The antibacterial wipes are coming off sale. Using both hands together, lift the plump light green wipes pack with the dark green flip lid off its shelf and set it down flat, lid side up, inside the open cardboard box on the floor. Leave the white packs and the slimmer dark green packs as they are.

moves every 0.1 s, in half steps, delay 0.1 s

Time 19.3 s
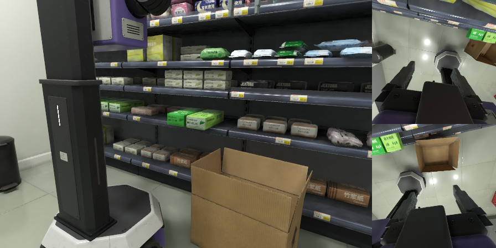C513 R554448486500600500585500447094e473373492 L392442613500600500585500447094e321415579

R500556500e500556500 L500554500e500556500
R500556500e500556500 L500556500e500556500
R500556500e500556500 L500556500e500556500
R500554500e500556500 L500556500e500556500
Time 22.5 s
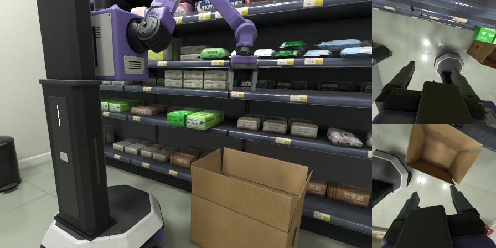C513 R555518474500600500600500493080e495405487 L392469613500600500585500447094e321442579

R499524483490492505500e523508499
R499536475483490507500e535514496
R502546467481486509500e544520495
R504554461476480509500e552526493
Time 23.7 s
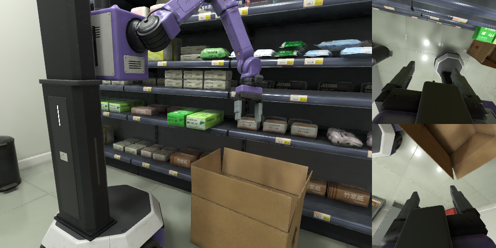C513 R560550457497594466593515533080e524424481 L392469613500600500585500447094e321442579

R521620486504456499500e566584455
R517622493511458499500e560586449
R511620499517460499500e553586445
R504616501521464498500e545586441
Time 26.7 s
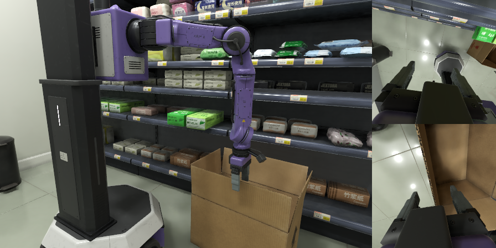C513 R555615454508600501561494579080e538479442 L392469613500600500585500447094e321443579

R512552502493502481500
R507542504495502484500
R503526503
R501512503500500494500
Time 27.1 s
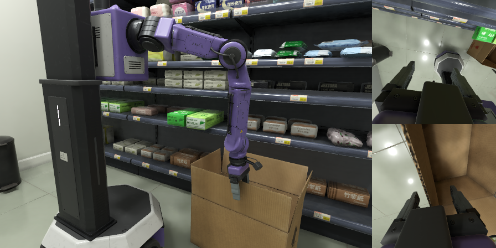C513 R557623454518598497562492578080e537487443 L392469613500600500585500447094e321443579

hold
R500500500501500498460
R500500500500500500460
R498500499500500500460
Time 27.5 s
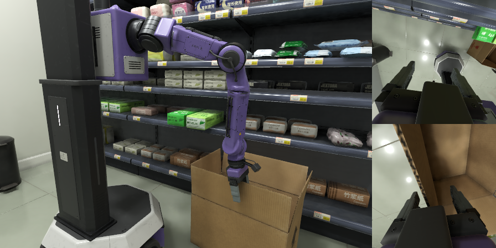C513 R557624454520598497562490578066e537488442 L392469613500600500585500447094e321443579

R498500499500500500460
R500500500500500500460
R500500500
hold
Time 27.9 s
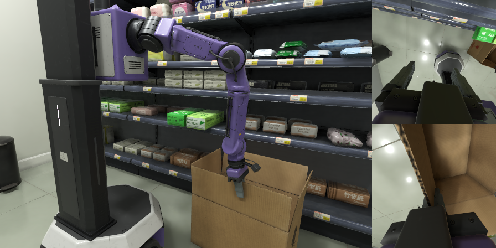C513 R557624454519598496562491578007e537488442 L392469613500600500585500447094e321443579

hold
hold
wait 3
R499498504
R478494525500498500500
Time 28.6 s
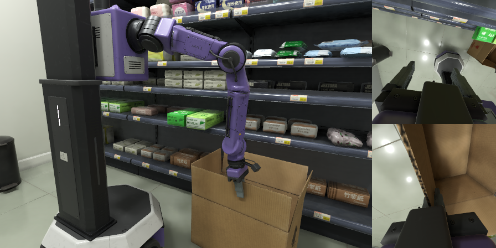C513 R557624454519598496562491578007e537488442 L392469613500600500585500447094e321443579

R452488552500494500500
R425488575502490501500
R406492588504488501500
R395496591503488503500
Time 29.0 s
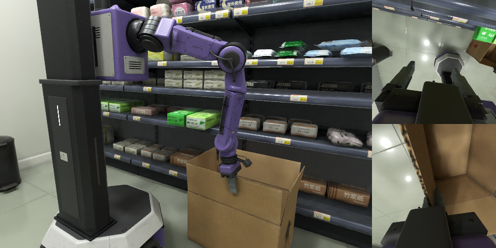C513 R547623464521598496559490580007e537488444 L392469613500600500585500447094e321443579

R390498592503490505500
R388498591503490505500
R388498591e495532542
R389498589503492505500e492536546
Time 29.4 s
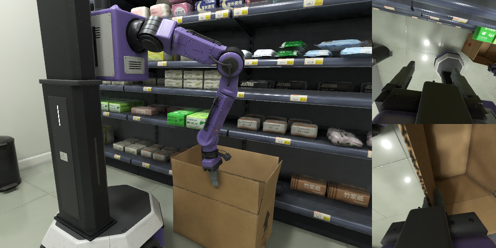C513 R530623478521598497556491582007e537493451 L392469613500600500585500447094e321443579

R387498587505490506500
R386498586
R382498583506490508500
R381498581
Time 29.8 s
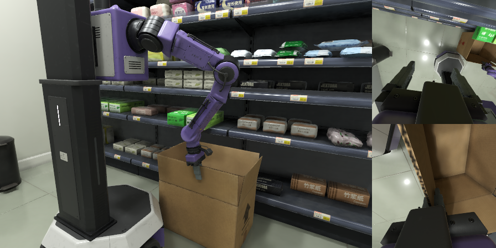C513 R512623492521598498553490584007e534500460 L392469613500600500585500447094e321443579

R380498578e468550570
R378498577e460554569
R378498576e453554569
R378498576e447552571
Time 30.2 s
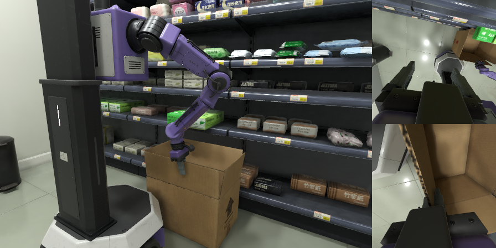C513 R492623505521598498553490584007e528508473 L392469613500600500585500447094e321443579

R378496576e440550572
R378496576e432548571
R378496576e426546569
R384498571e426540565
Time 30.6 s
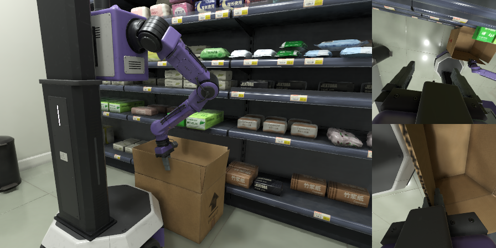C513 R473623517521598498553490584007e518516485 L392469613500600500585500447094e321442579

R390500566504496508500e423538560
R400502561e425532552
R408502553e428528545
R434500538e447520530
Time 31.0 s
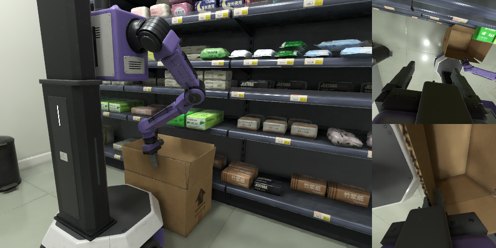C513 R456624527520598499552491585007e505522494 L392469613500600500585500447094e321443579

R462500522
hold
hold
hold
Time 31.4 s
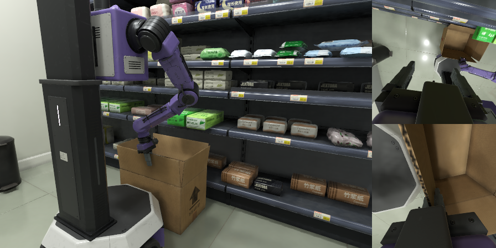C513 R452624530520598499552490585007e501523496 L392469613500600500585500447094e321443579

hold
R497498501500502500540
hold
R500500500
hold
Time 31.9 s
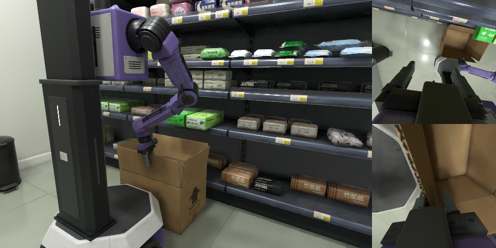C513 R451623530520598499553490584047e501523496 L392469613500600500585500447094e321443579

R501494498501500503500
R499472497503498505500
R497442497505498510500e545478489
R493408496510498516500e567466481
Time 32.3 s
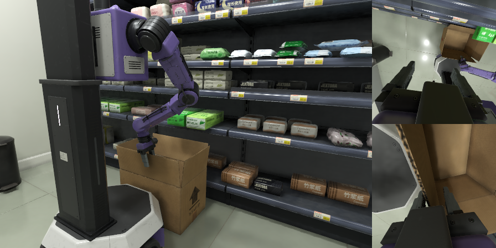C513 R451621530518598500552490585047e504521495 L392469613500600500585500447094e321443579

R495382494512500521460e580456472 L505500497500500500460
R504368499516504522460e586446466 L519498493503500497460
R523364507519510519460e586440458 L539498489508500494460
R546370514522518515486e585436447 L566496483513500491460
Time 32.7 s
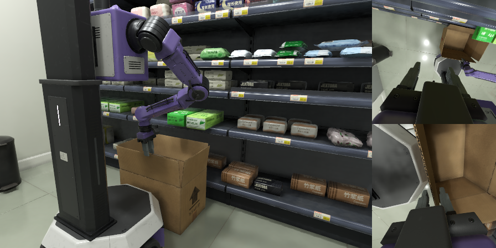C513 R451603529508599507554490584002e518513490 L394469613501600501585499447054e322442579

R566376523523526513500e582434437 L586494478518500489460
R578382526524530511500e576430429 L600494474519500487479
R584382528524532510500e567430424 L604494474519500485500
R585382528524532510500e558428420 L604494474519502485500
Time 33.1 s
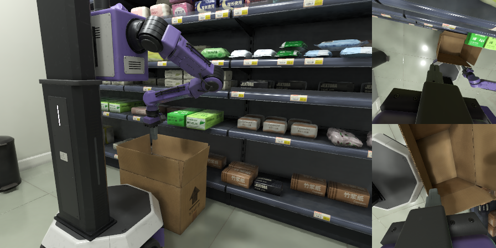C513 R461583533502598520566484574000e530502479 L407468610506599510585500448000e328438581

R585382528524534510500 L603494473522502484500
R587382531526534510500 L605494472522500484500
R587382529526534510500 L605492472522500484500
R587382529524532510500 L605492472520500483500e562472511
